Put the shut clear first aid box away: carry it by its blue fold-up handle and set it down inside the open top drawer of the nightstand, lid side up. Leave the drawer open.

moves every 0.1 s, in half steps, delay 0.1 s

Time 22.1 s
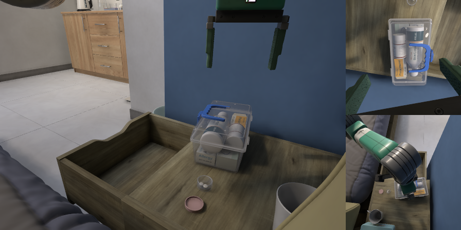C524 R534521358501600503401501516110e453483333

hold
R496502503498496499500
R493504505497492496500
R486506513496480491500
R479510518493468487500
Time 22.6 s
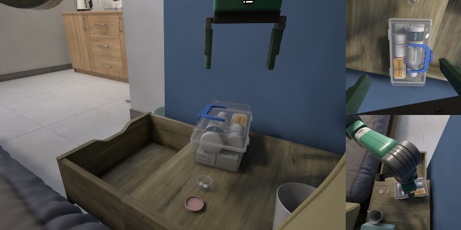C524 R533522359503600502401503512110e452484333

R472514521490458485500
R469516526486452483500
R470518525483450481500
R472518526481448480500
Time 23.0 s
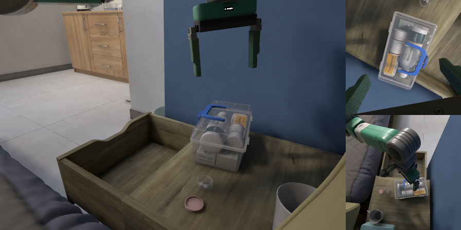C524 R528524363513599497402512485110e444486331

R473518524480448482500
R473518524478448483500
R473518524474450485500
R473520524474452485500
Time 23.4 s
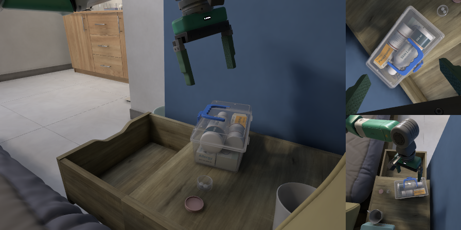C524 R523528368528596491417519448110e434487328

R473520524473452487500
R471522523470452488500
R474524522470456488500
R476524523472462489500
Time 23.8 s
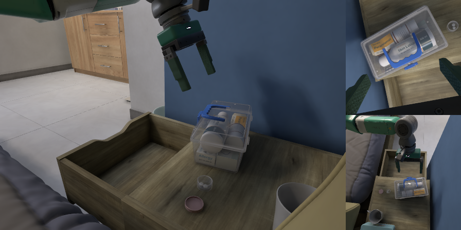C524 R516533374543589483446510417110e428487325

R479522518479472493500
R483518514488484498500
R492510507494492499500
hold
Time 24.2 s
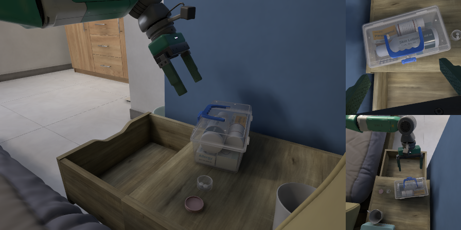C524 R512537377550584479462500408110e426487324

hold
R501502498
R507506495
R515512490
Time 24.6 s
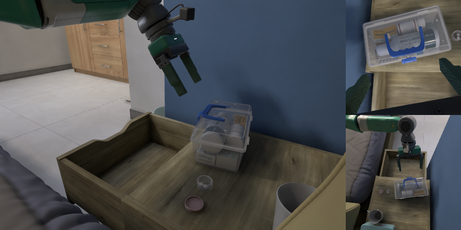C524 R512537377551584480463500407110e426487324

R529522482
R540532474
R543542472
R537546475500498500486
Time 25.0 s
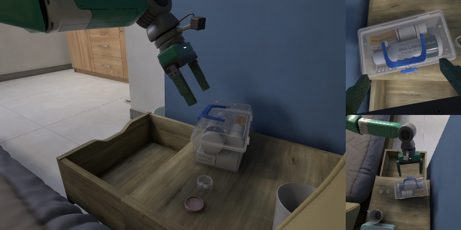C524 R519543373550584479462500407110e427487324

R522540485
R508526493
R501514498
hold
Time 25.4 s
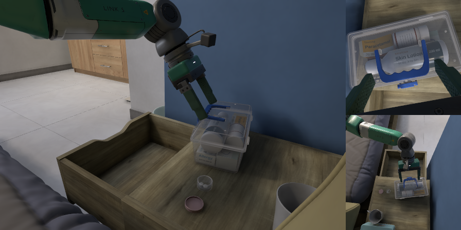C524 R523549370551584480463500407095e429487325

R498506499500500500480
hold
hold
hold
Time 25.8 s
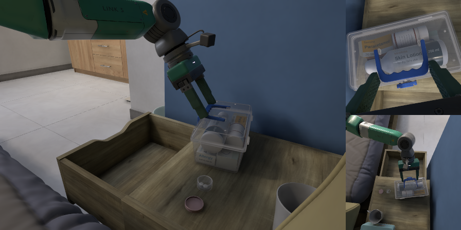C524 R523550370551584480463500407078e429487325

R500500500500500500496
R500490500
R503478499
R506466497
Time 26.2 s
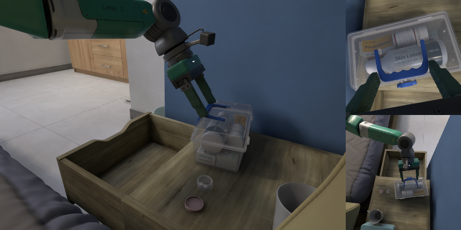C524 R523549370551584480463500407078e429487325

R515464494
R521466491
R526470490500500500500
R529476489
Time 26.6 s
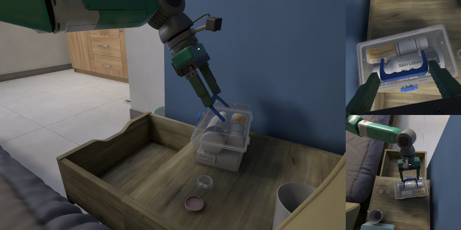C524 R526541369551584480463500407078e429487325

R525486491
R517494494
R511506497500500500510
R508522498500500500506
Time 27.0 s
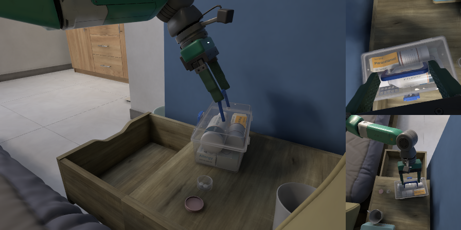C524 R530538367551584480463500407078e431487326

R505528498500500500490
R503514499500500500476
hold
hold
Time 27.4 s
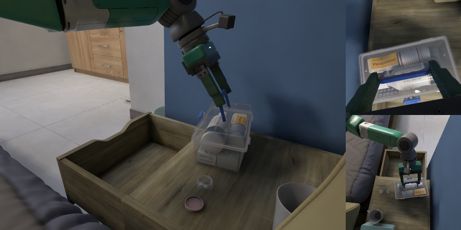C524 R531541367551584480463500407078e432487327

hold
R501506498
R501504498
R501496498
R501486498
R500472500
R500462500
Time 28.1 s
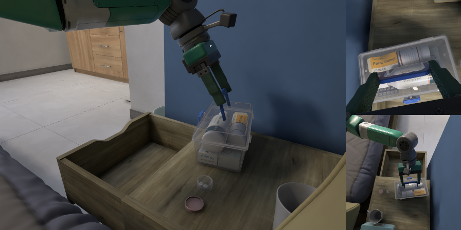C524 R531539367550584480463500407078e432487327

R501458503
R500460500
R502470501
R502480501
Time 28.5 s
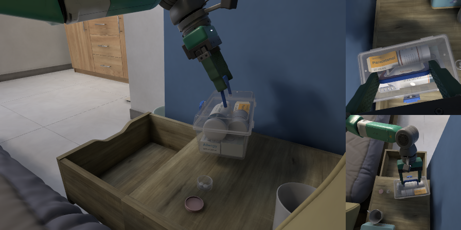C524 R531532367550584480463500407078e432487327

hold
hold
R500498500
hold
